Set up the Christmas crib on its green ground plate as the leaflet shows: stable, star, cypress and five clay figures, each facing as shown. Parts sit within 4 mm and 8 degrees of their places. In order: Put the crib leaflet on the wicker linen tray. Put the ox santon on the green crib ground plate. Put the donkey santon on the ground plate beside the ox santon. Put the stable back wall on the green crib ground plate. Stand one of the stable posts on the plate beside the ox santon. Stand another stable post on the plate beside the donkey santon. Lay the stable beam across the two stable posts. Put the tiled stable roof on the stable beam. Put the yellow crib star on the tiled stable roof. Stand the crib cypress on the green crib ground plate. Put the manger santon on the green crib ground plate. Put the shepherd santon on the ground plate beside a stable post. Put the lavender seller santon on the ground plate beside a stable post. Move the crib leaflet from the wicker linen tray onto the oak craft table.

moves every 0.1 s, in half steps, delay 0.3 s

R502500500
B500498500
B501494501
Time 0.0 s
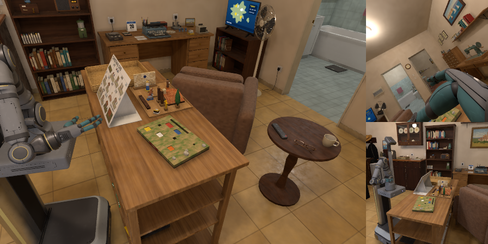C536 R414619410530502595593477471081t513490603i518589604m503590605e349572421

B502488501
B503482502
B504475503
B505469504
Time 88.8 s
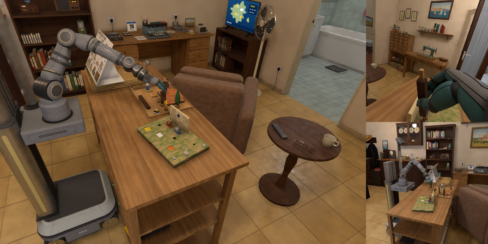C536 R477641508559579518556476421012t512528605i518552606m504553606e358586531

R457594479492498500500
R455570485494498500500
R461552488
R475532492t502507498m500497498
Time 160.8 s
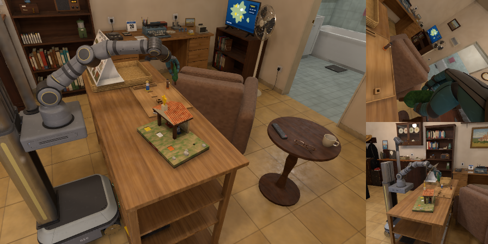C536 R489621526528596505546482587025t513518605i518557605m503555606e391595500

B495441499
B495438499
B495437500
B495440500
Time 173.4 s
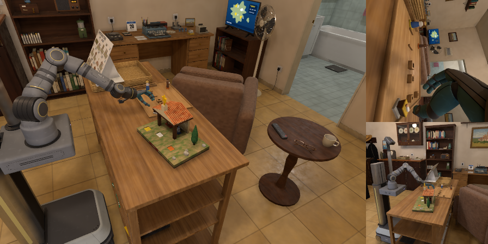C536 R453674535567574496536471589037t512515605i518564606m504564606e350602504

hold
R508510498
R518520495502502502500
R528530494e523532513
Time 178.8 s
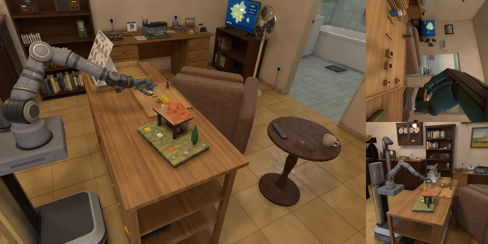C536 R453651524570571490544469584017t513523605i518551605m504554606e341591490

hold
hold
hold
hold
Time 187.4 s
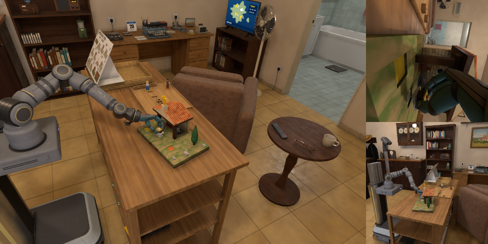C536 R471679476563563454572476566016t513523605i518551605m503553606e357618496

R500506500
R494502500
R488502501500500502500
R492502500503500512500
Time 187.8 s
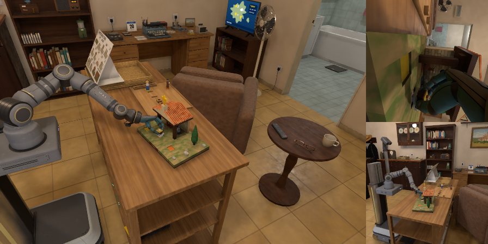C536 R472681476563563455571477567016t513523605i518551605m503553606e358618496

R500504498503500524500
R506506496504500534500
R510504497504500538500
R510498497
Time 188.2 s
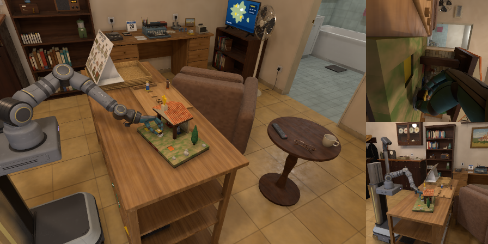C536 R470682476562565455571478567016t513524605i518551605m503553606e358617496

R508496498
hold
hold
R502500500500500502500
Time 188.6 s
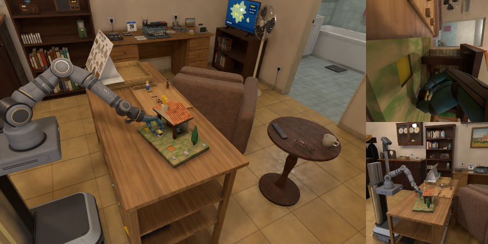C536 R471683476550575457574489566016t512525605i518551605m503554606e365605484

hold
hold
hold
Rt500503499m500497499
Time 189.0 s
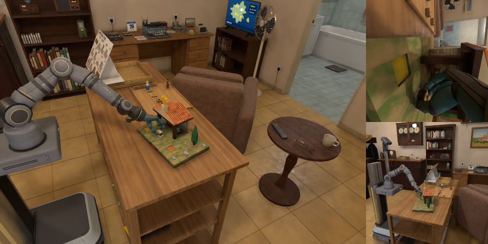C536 R471683476548577457574491567016t512524605i518551605m503554606e367604482

Rt500501500i500499500m500499500
Rt500499500i500501500m500501500
R500500498t500499500i500502500m500502500
Rt500498500i500503500m500502500
Rt500498500i500503500m500503500
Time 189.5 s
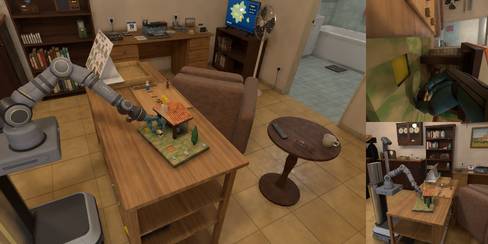C536 R472683476547577457574491566016t512523605i518551605m503554606e367603482

Rt500495500i500508500m500506500
Ri500508500
Ri500505500m500503499
Rt501499499i500502500
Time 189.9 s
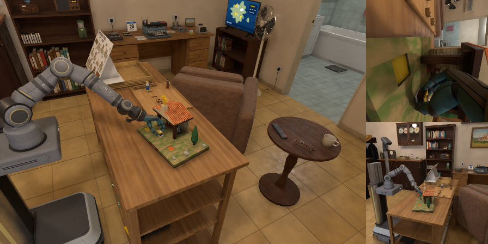C536 R472683476547577457574491567022t512521605i518554605m503557606e367603482

Rt501500500
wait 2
R490490507
R477480513
R457468513
R440462506
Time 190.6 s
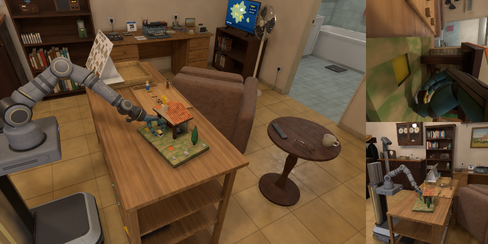C536 R472683476547577457574491566031t513518605i518560605m503561605e367603482

R438464494
R443472485
R461482484
hold
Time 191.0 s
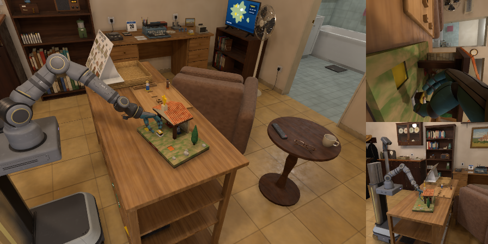C536 R466679477548577457574491567030t513518605i518561605m503561605e361599483

hold
hold
hold
R488496495e488496505
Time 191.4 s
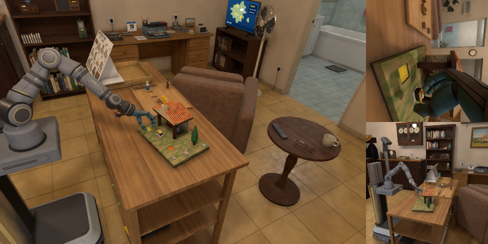C536 R459676476548577457574491567030t513518605i518561605m503561605e355594484

R473488488500498500500e476486503
R459470483498492500500
R451448483498486500500t500499500i500502500m500501500
R454424499498480500500
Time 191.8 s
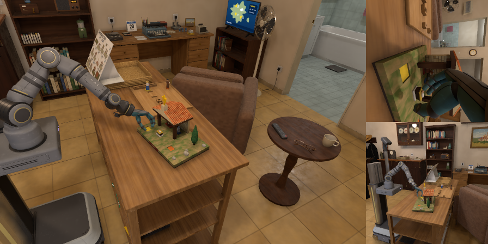C536 R458675475548577457574491567030t513518605i518561605m503561605e355594484

R465406520496474500500i500501500
R481404549496470498500
R495410576494468498500
R504426596494466498500
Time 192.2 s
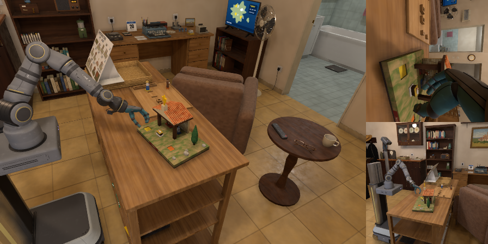C536 R450667474551576460569492572032t513517605i518562605m503562605e348587480

R509440608494466496500
R511456606496466496500
R510468600496470496500
R509480584498474498500
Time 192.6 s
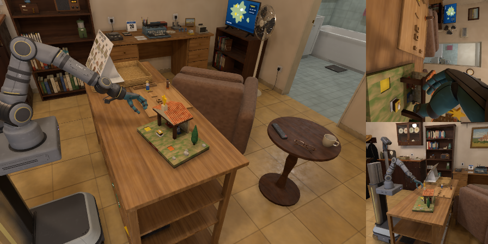C536 R449654486558575467555494583032t513517605i518562605m503562605e344577467

R508486568498478498500
R505490544
hold
R501496510
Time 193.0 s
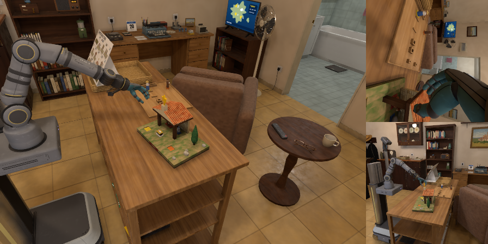C536 R451649501563573475541496591032t513517605i518562605m503562605e349577461

R500498504502498500500
R500500502
hold
hold
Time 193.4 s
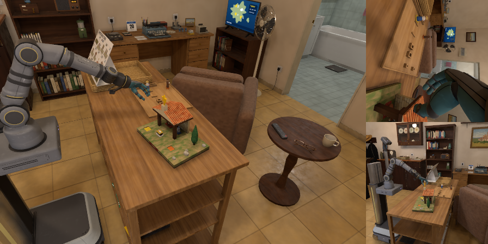C536 R452648506565573477537496593032t513517605i518562605m503562605e352577457

hold
hold
hold
B503506500
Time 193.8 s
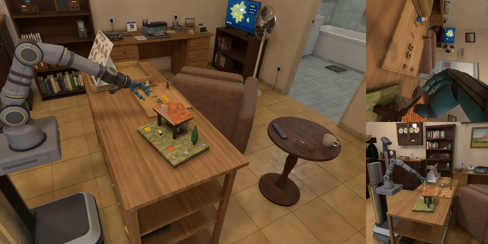C536 R452648506565573478536495593032t513517605i518562605m503562605e352577458

B508516500
B513528500
B517539500
B521547500
B525553501
